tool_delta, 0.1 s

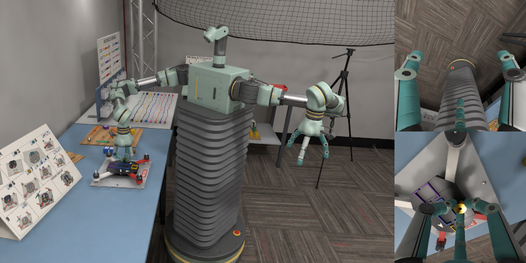R -322 750 1281, 0 100 0, 90 0 44, 17, tips 0 -16 146, 14 8 146, -15 9 146. L 452 506 983, 0 100 0, -53 0 -85, 142, tips 0 82 147, 71 -41 147, -71 -41 147. Base. Camera 810, 3 41 91, 100 -6 0

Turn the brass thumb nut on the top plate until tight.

R499501500500500584485t500516491i479491487m521486486 L500500500
